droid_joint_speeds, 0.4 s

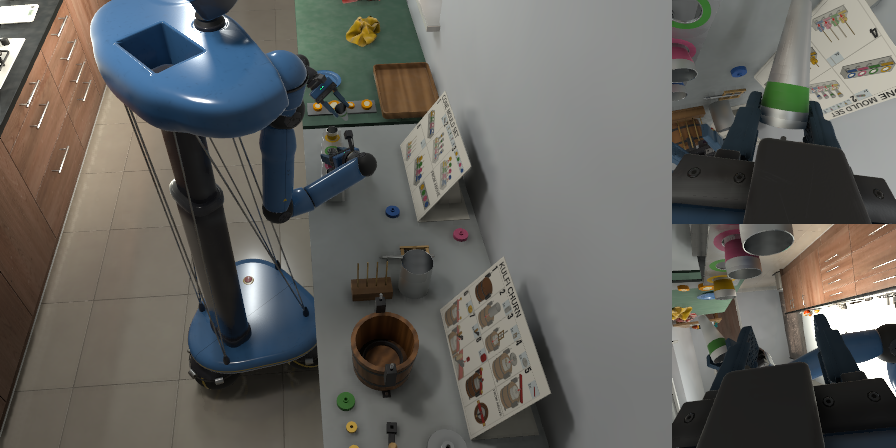R joints 13 -13 116 63 -99 100, 379 -84 195, 16 87 -47, -98 18 0, 58. L joints 1 12 99 50 -91 79, 552 50 227, 23 -76 -61, 86 -13 49, 44. Torso joints 744. Base. Camera -688 -1220 1587, 46 48 -75, 72 -69 0

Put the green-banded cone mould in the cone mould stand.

[0.00, 0.00, 0.00, 0.00, 0.00, 0.00, 0.38, -0.03, -0.33, 0.28, 0.05, 0.31, 0.66, 0.67, 0.000, 0.000, 0.000, 0.000]
